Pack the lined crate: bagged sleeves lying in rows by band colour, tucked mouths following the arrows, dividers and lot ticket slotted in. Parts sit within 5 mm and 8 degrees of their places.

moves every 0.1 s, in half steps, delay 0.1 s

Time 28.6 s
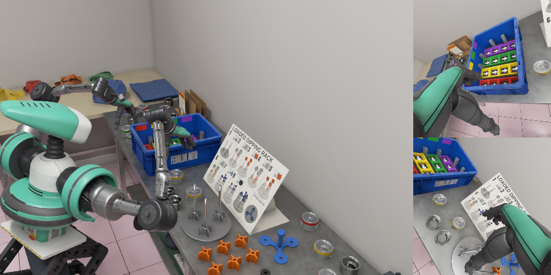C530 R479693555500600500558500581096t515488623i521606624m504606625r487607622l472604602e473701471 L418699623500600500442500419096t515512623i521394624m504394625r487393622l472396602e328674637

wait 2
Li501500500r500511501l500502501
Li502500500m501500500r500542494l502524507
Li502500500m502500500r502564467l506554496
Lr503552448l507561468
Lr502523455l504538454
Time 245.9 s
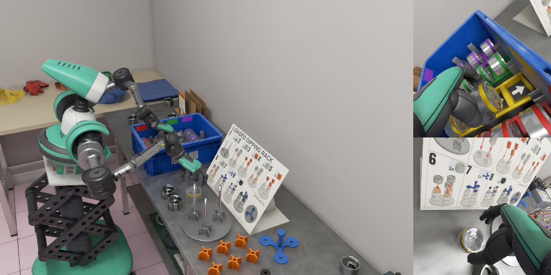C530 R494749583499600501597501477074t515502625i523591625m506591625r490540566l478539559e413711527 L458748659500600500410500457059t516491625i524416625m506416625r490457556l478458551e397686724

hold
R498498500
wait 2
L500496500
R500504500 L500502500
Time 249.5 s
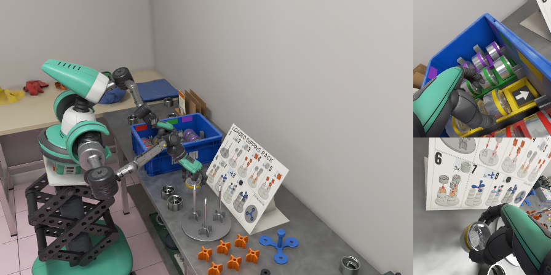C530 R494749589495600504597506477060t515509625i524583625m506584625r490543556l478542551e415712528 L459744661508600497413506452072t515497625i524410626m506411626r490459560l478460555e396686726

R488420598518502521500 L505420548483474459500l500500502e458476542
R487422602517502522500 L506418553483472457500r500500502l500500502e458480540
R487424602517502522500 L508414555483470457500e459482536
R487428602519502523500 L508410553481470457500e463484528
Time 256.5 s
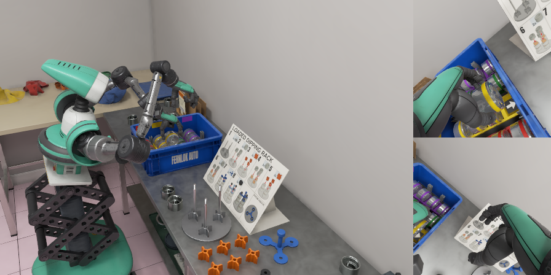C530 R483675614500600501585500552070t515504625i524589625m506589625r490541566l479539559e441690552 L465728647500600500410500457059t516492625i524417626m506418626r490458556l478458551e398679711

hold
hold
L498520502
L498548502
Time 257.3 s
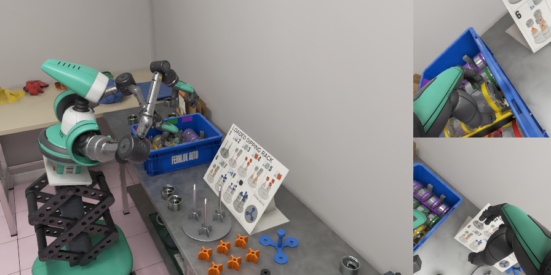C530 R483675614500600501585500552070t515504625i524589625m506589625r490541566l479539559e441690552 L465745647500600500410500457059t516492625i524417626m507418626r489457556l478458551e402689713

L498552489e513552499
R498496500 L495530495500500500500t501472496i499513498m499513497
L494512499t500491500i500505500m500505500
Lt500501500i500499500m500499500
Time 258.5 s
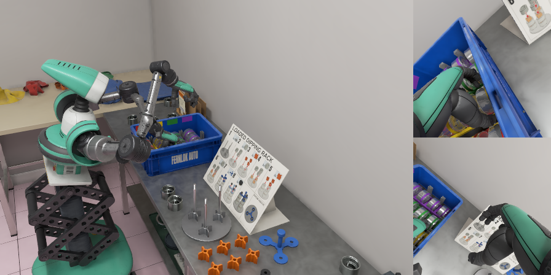C530 R483676620503600502585497552070t515504625i524589625m506589625r490541566l479539559e442690554 L464751646500600500410500457069t515495625i524411626m506411625r490459561l478460555e405699714

R492522605507506485500 L477440556500504500500r500501505l501501503
R491526619508506483500e520490539 L467438581500504502500t500499500i500501500r500500502l501501503
R490528625510506482500e520486548 L459440597500506502500r500500502e444474592
R490528625510508482500e522488556 L455444605500506500500l500500502e433480593
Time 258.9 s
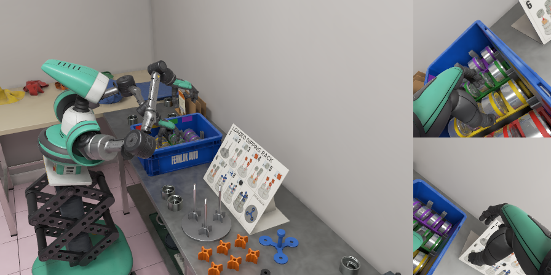C530 R483681641512599506587487548070t515504625i524589625m506589625r490541566l479539559e445689560 L460740659500600500409500459067t515494625i523412626m506412625r490460565l479461558e400695724

R490528625512506482500e524488567 L454446609500508500500e423486595
R494528624510506484500e522486575 L454450611500508502500
R499524619509506486500 L452450610500508502500
R499520611507504487500 L452454612500510500500
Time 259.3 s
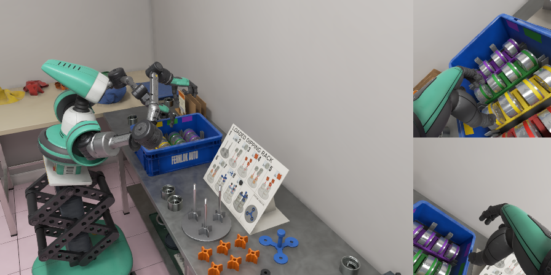C530 R483686667524596511587473542070t515504625i524589625m506589625r490541566l479539559e450686574 L451729682500600499406500465067t515494625i523413626m506412625r490460566l479461559e385692744

R500518588507502489500 L452456612502512500500
R500512562506502493500 L452456612502512502500
R501504533503502495500 L450456610500512502500e395512546
L450458610500512500500
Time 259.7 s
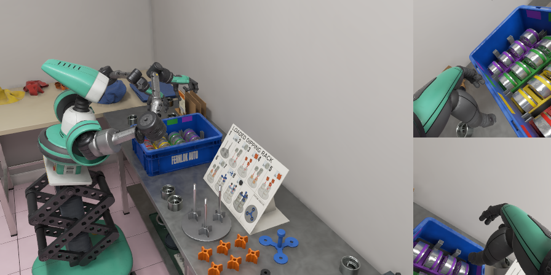C530 R484690684531594514586466539070t515504625i524589625m506589625r490541566l479539559e453685589 L440719708500600499404500474067t515494625i524413626m506412625r490460566l479461559e359696761

R500498500 L452456612500512500500
L454456612502512500500
L456456611502512500500
L459460606502512502500
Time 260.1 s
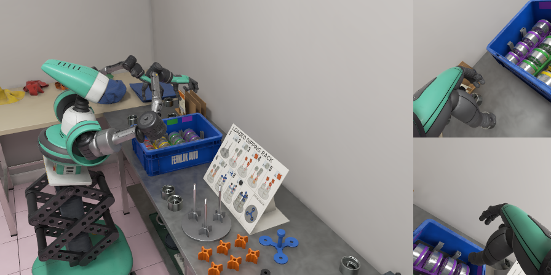C530 R484689684532594514585465539070t515504625i524589625m506589625r490541566l479539559e453685589 L431711729501600500402501481067t515494625i524413626m506412625r490460566l479461559e344699765

R500500500 L467466589500510502500
L475474566500508500500e468502497
L485484540e480498497
L494492519e492496498
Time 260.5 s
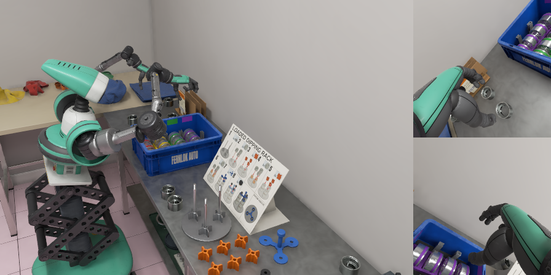C530 R484689685532594514585465539070t515504625i524589625m506589625r490541566l479539559e453685589 L425705746500600499401500488067t515494625i524413626m506412625r490460566l479461559e333701766

L499498506
hold
hold
hold
hold
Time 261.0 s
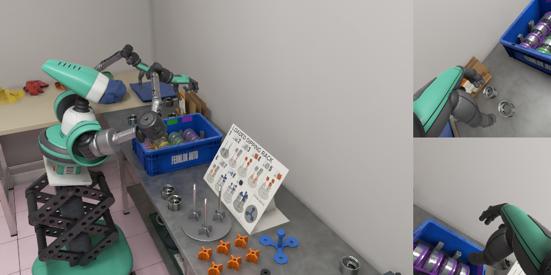C530 R484689684532594514585465539070t515504625i524589625m506589625r490541566l479539559e453685590 L425704747500600500401500488067t515494625i524413626m506412625r490460566l479461559e332701766

hold
L500504498
hold
hold
hold
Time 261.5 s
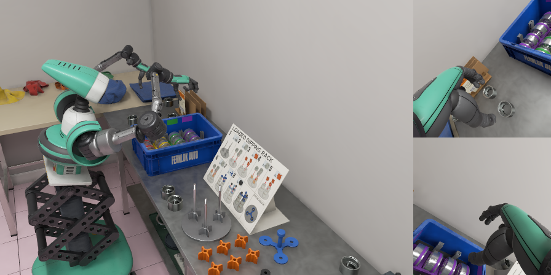C530 R484689685532594514585465539070t515504625i524589625m506589625r490541566l479539559e453685590 L425705747500600500401500488067t515494625i524413626m506412625r490460566l479461559e332701766

B500503500
B500512500
B501525500
B501538500
B501548499
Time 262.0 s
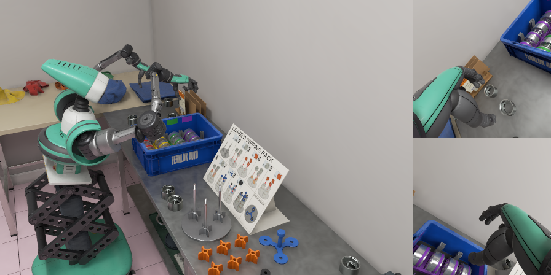C530 R481689689532594514585465539070t515504625i524589625m506589625r490541566l479539559e449685598 L422704752500600500401500488067t515494625i524413626m506412625r490460566l479461559e328701774

B501554499
B502556499
B502555500
B501551499
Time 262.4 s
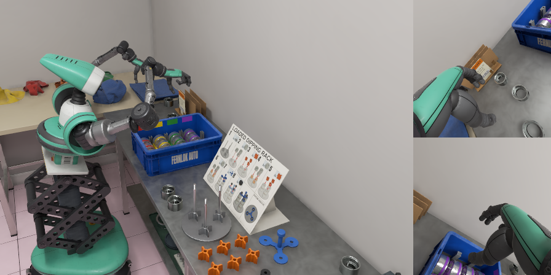C530 R471689711532594514585465539070t515504625i524589625m506589625r490541566l479539559e439685618 L412705773500600500401500488067t515494625i524413626m506412625r490460566l479461559e319701795

B501543500
B501532500
B501520500
hold
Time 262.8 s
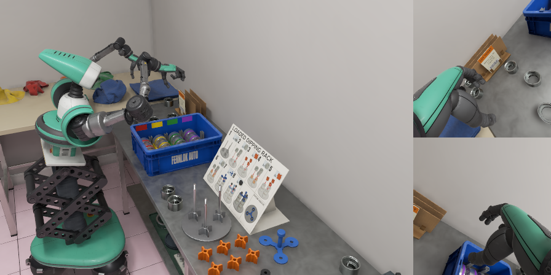C530 R464689726532594513585465539070t515504625i524589625m506589625r490541566l479539559e434685630 L405705788500600499401500488067t515494625i524413626m506412625r490460566l479461559e313701807

hold
hold
hold
hold
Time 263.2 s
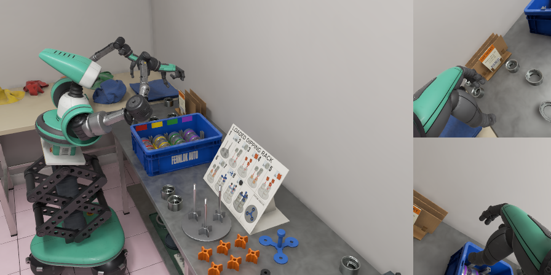C530 R464689726532594514586465539070t515504625i524589625m506589625r490541566l479539559e433685631 L406705788500600500401500488067t515494625i524413626m506412625r490460566l479461559e313701808

hold
hold
hold
hold
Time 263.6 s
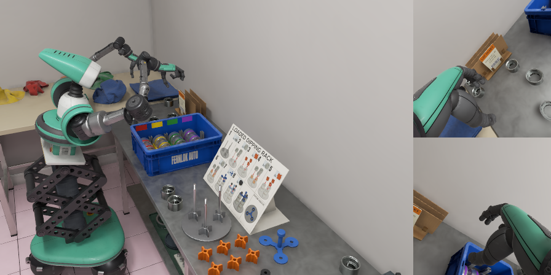C530 R464689727532594514585465539070t515504625i524589625m506589625r490541566l479539559e433685632 L405705789500600500401500488067t515494625i524413626m506412625r490460566l479461559e312701808

hold
R499506512i499499500m500499500 L490500510500496500500
R500514527t500506500i499493500m500493500 L479500522500492500500
R502526552t500511500i500488500m500488500 L458498542500484500500
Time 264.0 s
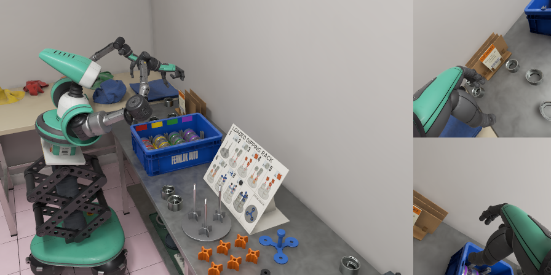C530 R464690727532594514585465539070t515504625i524589625m506589625r490541566l479539559e433685632 L405705790500600500401500487067t515494625i524413626m506412625r490460566l479461559e312701808

R503536577t500511500i500488500m500488500 L439498560500476500500
R504548599t500510500i500488500m500488500 L423498575500468500500
R503554610t500510500i500488500m500488500e491510594 L418500580500466500500
R505556614t500510500i500488500m500488500e484512597 L429498570500472500500
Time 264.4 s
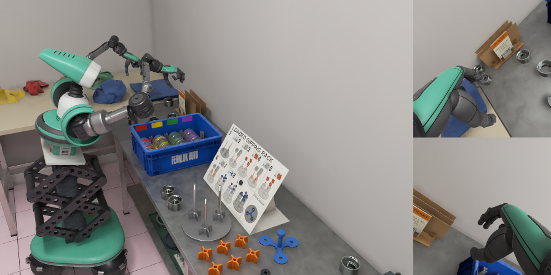C530 R466699745531594513586466539042t515517625i524574625m506574625r490541566l479539559e433687650 L391705803500600500405500468067t515494625i524413626m506412625r490460566l479461559e298705807

R504556616t500510500i500495500m500495500e475518599 L445498553502478500500
R506556616t500503500e466524601 L468498532502486502500
R506556614502500500500t501505499i500496499m500496499r500500499e457530607 L487498513
R505556604t500502500i500497500m500497500r500499500e451532597 L497498503
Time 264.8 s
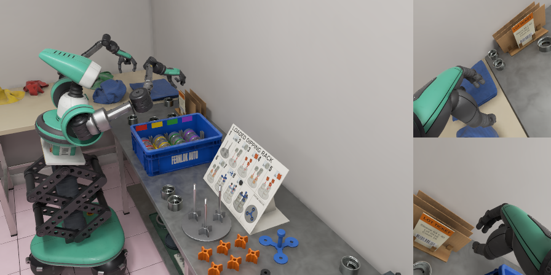C530 R467709766531594513586466539025t515526625i524566625m506566626r490541566l479539559e429690666 L382705813500600500410500456067t515494625i524413626m506412625r490460566l479461559e292707805

R504556589t500504499i500499499m500498499e447532586 L498500500500500500500
R502546564t501510498i499496499m500497499r500500498l500500498
R501536541t500501500i500500501m500499500r500501500l500501500
R502520519t500505499i500497500m500497499r500501499l500500499
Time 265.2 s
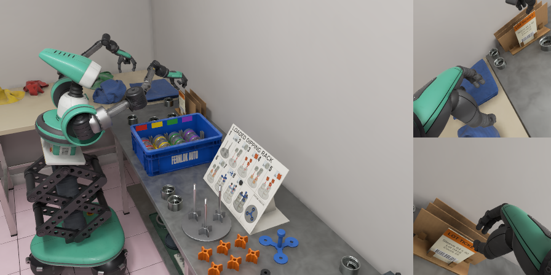C530 R468720785531594513586467539017t515531624i524563625m506563625r490540566l479539559e418696685 L381704814500600500411500455067t515494625i524413626m506412625r490460566l479461559e292707805

Rt499497501i500502501m500502501r500500501l500500501
Ri500501500
hold
R500500500
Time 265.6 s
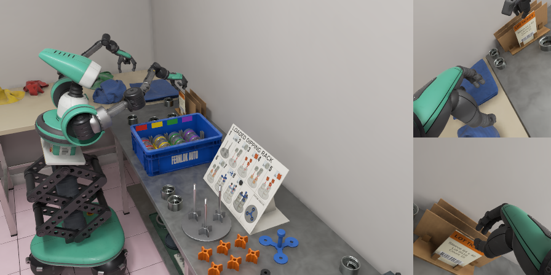C530 R469723787531594514586466538016t515532624i523563625m506562625r490540566l478539559e417698688 L381704814500600500411500455067t515494625i524413626m506412625r490460566l479461559e292707805

R502508500500498500500 L500500500
R502518498
R503530497
R502536498502498500500
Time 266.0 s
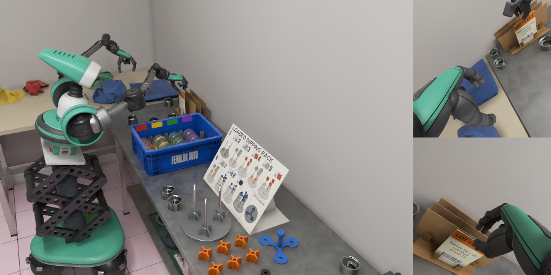C530 R469725787531594514586466539017t515531624i523563625m506563625r490540566l478539559e417699687 L381704814500600500411500455067t515494625i524413626m506412625r490460566l479461559e292707805

R500530500
R500520498t500502500i500497500m500497500
R500508498t500504500i500495500m500495500
Rt500504500i500495500m500495500
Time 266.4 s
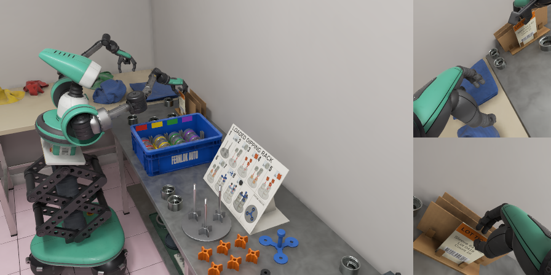C530 R469732787531594515585466539015t515532624i524562626m506562625r490540566l478539559e420702686 L381704814500600500411500455067t515494625i524413626m506412625r490460566l479461559e292707805

Rt500504500i500495500m500495500
Rt500504500i500495500m500495500
Rt500504500i500494500m500495500
Rt500504500i500494500m500495500
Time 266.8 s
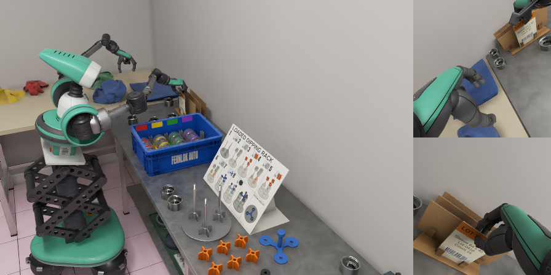C530 R469732787531594515585466539005t515536624i524556626m506556626r490540566l478539559e420702686 L381704814500600500411500455067t515494625i524413626m506412625r490460566l479461559e292707805

Rt500504500m500496500
Rt500503499i499497499m500498499
Rt501511496i498494497m500496497r500500498l501500498
Rt502518492i498491495m499493495r500500497
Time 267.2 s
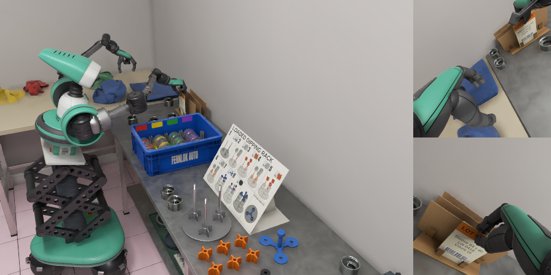C530 R469732787531594515585466539000t515538625i524552626m506552626r490540566l478539559e419702686 L381704814500600500411500455067t515494625i524413626m506412625r490460566l479461559e292707805

Rt502519492i498491496m499492495l501501497
Ri498490496m499491496r500500497
R498488500i497490496r500500497l501500498
R498476500l500500498 L500500498t500498500i500502500m500503500
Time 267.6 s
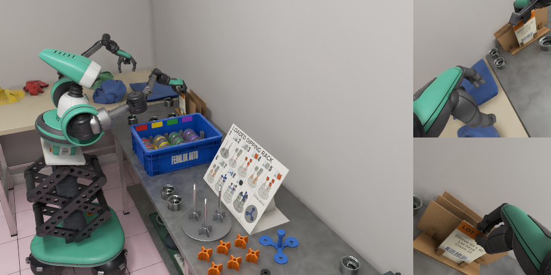C530 R469732787531594515585466540000t515540623i524552625m506552625r490540562l479540556e419702686 L381704814500600500411500455067t515494625i524413626m506412625r490460566l479461559e292707805

R500456500t502518493m499491495r500500497l500500498 L510504494500500498500t500493500i500507500m500508500
R498436498 L525510489503500495500t500489500i500511500m500512500
R493420496r500501497l500501498 L550518481504502491500t500489500i500511500m500512500
R485414493e484454500 L572524471507502487500t500490500i500512500m500512500
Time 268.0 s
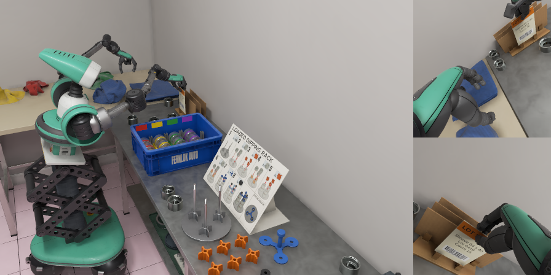C530 R469721787531594515585466540000t515540624i524552625m506552625r490540559l479540554e417697687 L385706812503600501411503455050t515486625i524421626m506422625r490460566l479461559e293707806

R476412488 L596530467507502485500t500490500i500513500m500512500
R469412483498502498500r500501498l500501498 L610532468508502483500t499490500i500508500m500505500
R466416478 L619532472508502483500t499490500i500507500m500506500
R467422472500498500500e497448477 L622530477507502485500t500496499i500504499m500504499r500500499
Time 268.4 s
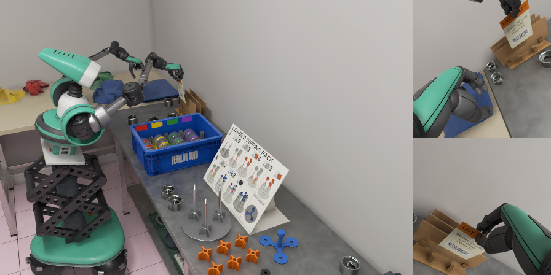C530 R463703784532594514585465539000t515540624i524552625m506551625r490541557l478541552e415688685 L406712806513599506411514457026t515475625i524434626m506433625r490460566l479461559e305706808

R476432451499496504500r499502499e515450452 L622528477507502485500i500502500m500502500r501500500e585492507
R486446427497494505500e535462436 L623526475507502485500t500497499i500502499m500501499
R496460403494492507500e551476411 L623524475507502487500t501491498i500504499m500503499r500500498l500499499
R504472384494490509500e558486392 L623530475507502489500t500501500i500501500m500501500r499500500l500500501
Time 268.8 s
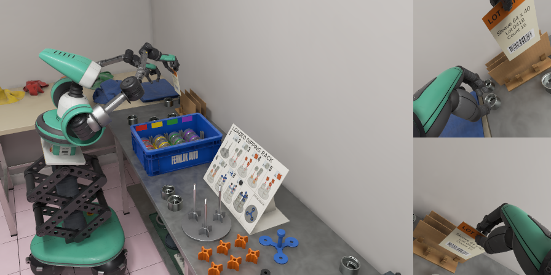C530 R458690773529595514584468543000t515540624i524552625m506551625r490543556l478542551e421679672 L432718801522597510412524460018t515470624i524438625m506437625r491460566l479461559e324705808

R508484375491488510500e555500385 L621532474505500489500t500497500i500502500m500503500r500500499l500500499
R509492371491486512500e547508386 L621534474504500491500t499503502i500497501m500498501r500500501l500500501
R509498371491486512500e537514383 L618534476504500493500t500501501
R511502371491486512500e528522385 L612534477504500493500
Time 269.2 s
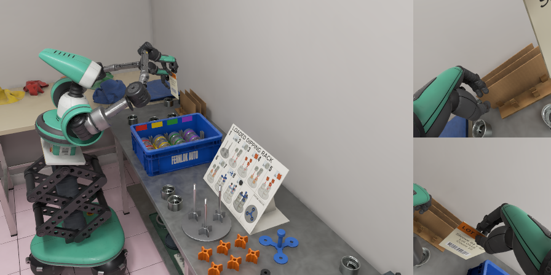C530 R459687750523597512583474550000t515540624i524552625m506551625r490543556l478542551e429679653 L454724796527595512413530461014t515468624i524439625m506439625r490460565l478461559e340705805

R511508371491486512500e519526390 L593532478
R512510369491486512500e511530392 L569530485503500495500
R510510369489486512500e500528393 L541522493
R509508371489486512500 L519512498
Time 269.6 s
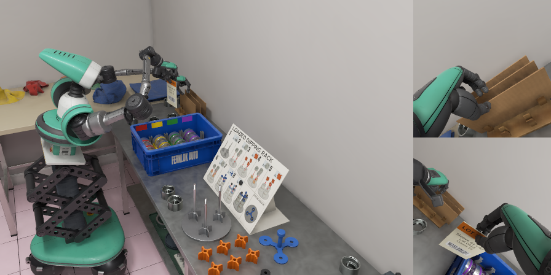C530 R460688723514599509579483560000t515540624i524552625m506551625r490543556l478542551e433684629 L474731791530594513414533462018t515469624i524437626m506437625r490460566l478461560e356707797

R509504371491486512500 L504502501
R509502371491488510500 L500502500
R509500379491488510500
R509500391491488510500
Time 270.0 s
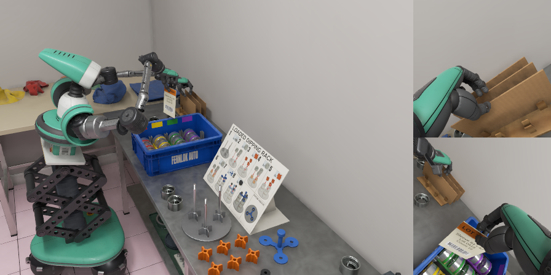C530 R460689693506600504573493568000t515540624i524552625m506551625r490543556l478542551e428693605 L476733790531594514414534462018t515469624i524437626m506437625r490460566l478461560e358708796

R507500415494490509500
R505500442495494505500m500492496
R502500472
hold
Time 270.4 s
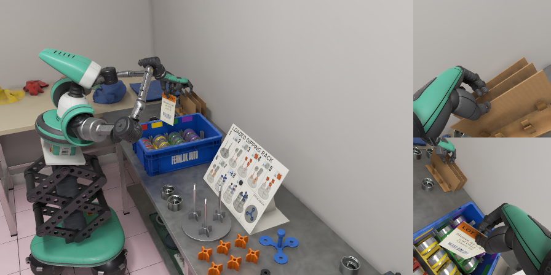C530 R461690677501600501568499573000t515540624i524552625m507551625r490543556l478542551e425696598 L476733790531594514414534462018t515469624i524437626m506437625r490460566l478461560e358708796

R500500500
hold
hold
hold
L498508502
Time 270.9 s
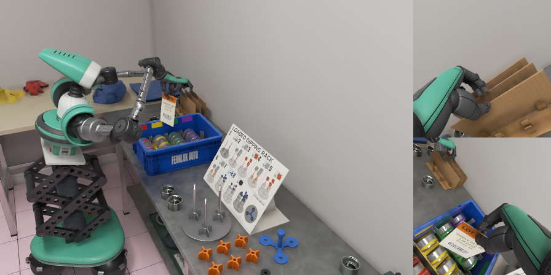C530 R461690677501600500568499573000t515540624i524551625m507551625r490543556l478542551e425696598 L476733790531594514414534462018t515469624i524437626m506437625r490460566l478461560e358708796

L498518502
L498530502
L498534502
L498528502
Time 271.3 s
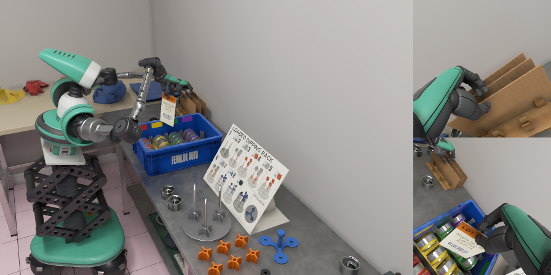C530 R461690677501600500568499573000t515540624i524551625m507551625r490543556l478542551e425696598 L476738791531594514414534462018t515469624i524437626m506437625r490460566l478461560e357711797

L498518500t500497500i500504500m500503500
Lt500494500i500506500m500505500
L500502500i500506500m500505500
Lt500495500i500506500m500505500
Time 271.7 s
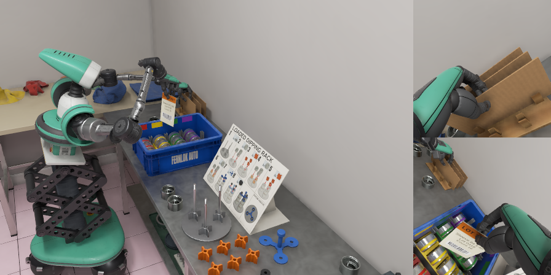C530 R461690677501600500568499573000t515540624i524551625m507551625r490543556l478542551e425696598 L476741791531594514414534462008t515465625i524442626m506441625r490460566l478461560e357712797

Lt500495500i500506500m500505500
Lt500495500i500507500m500505500
L498496500t500495500m500506500
L498488500t500495498i499504498m500502499
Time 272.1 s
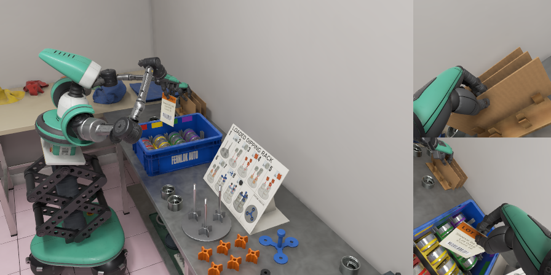C530 R461690677501600500568499573000t515540624i524551625m507551625r490543556l478542551e425696598 L476741791531594514414534462001t515462625i524446627m507446626r490460566l478461560e357712797

L500478500t501487495i498507497m499504497r500500498l501500498
L500456500t502479491i497510495m499506495r500500497
L500436500t502479491m499507495l501499497
L500416500i497512496m500508496r500500497
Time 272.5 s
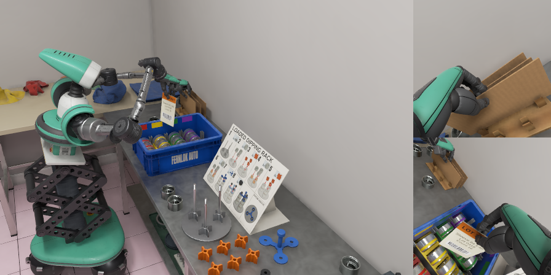C530 R461690677501600500568499573000t515540624i524551625m507551625r490543556l478542551e425696598 L476734791531594514414534462000t515460624i524447626m506446625r490460564l479461558e357710797

L500408498i497512495r500500497l501500498e509456490
Re497496497 L500404498m499509496l500500498
L498404500i497510496r500500497l500500498
L491408494
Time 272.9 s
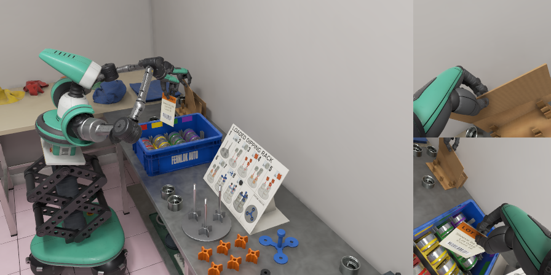C530 R461690677501600500568499573000t515540624i524551625m507551625r490543556l478542551e425695598 L476713791531594514414534462000t514460624i524448625m506446625r490460561l479460555e360700794

L481416485500498502500t504480492r500499497l500499498
L462432469497498503500
L441450454497500505500e475468509
L420466438496500507500r500499498l500499498
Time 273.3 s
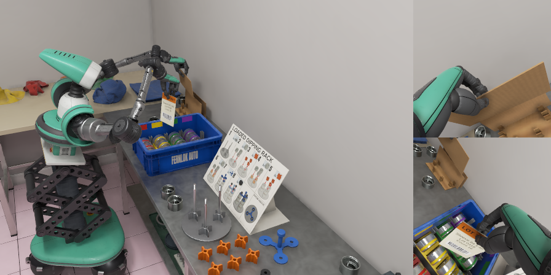C530 R461690677500600500568499573000t515540624i524551625m507551625r490543556l478542551e425695598 L470700786530595513414532461000t514460624i523448626m506447625r490459558l478459553e359695792

L406474429496498509500
L401482422495498511500
Rt503519492m498492496 L401482422493498513500r499499499e467480511
L399482421493500513500e472476506
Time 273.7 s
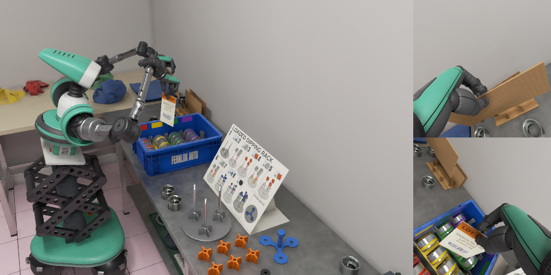C530 R461690677501600500568499573000t515540624i524551625m507551625r490543556l478542551e425695598 L451695772524596511412526460000t514460624i523448626m506447625r490458556l478458551e352691796

L399480421495498511500e475474502
L403480424495498511500
L408482427495500511500
L425488442496500509500
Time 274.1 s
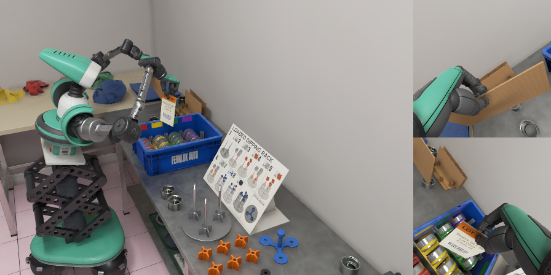C530 R461690677501600500568499573000t515540624i524552625m506552625r490543556l478542551e425695598 L430691756517598508411519458000t514460624i523448626m506447625r490458556l478458551e346686797

L448492457496500507500
L470496477
L488496489497500503500
L497498497
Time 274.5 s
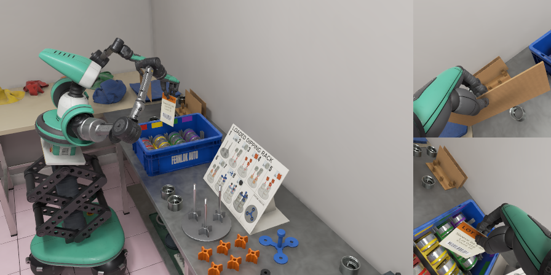C530 R461690677501600500568499573000t515540624i524552625m506552625r490543556l478542551e425695598 L420689749513599507411515458000t514460624i523448626m506447625r490458556l478458551e345684797

hold
Li498511495m500507497r500499500
hold
B500499500
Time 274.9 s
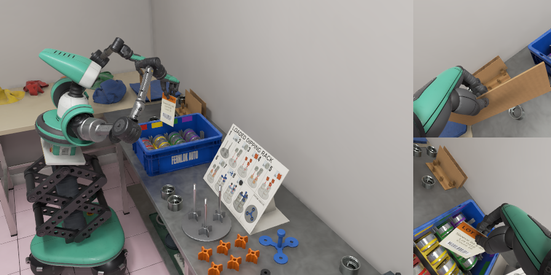C530 R461690677501600500568499573000t515540624i524552625m506552625r490543556l478542551e425695598 L420689748513599506410514458000t514460624i524448626m506446625r490457556l478458551e345684796

B500493500
B500481500
B500467500
B500456501
